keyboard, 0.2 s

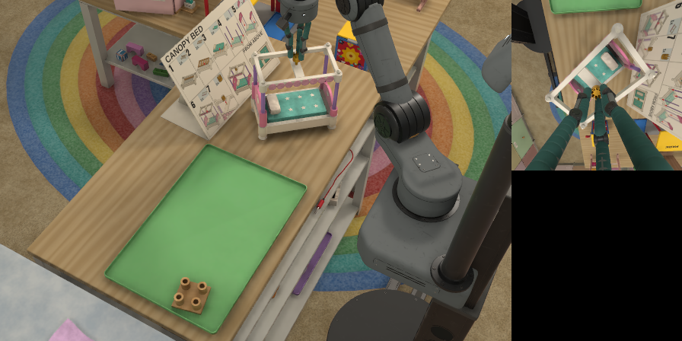R 109 1221 1396, 0 100 -1, -98 0 -18, 21. Base. Camera 1496, -1 78 62, 100 1 0

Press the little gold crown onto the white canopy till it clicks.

> x11
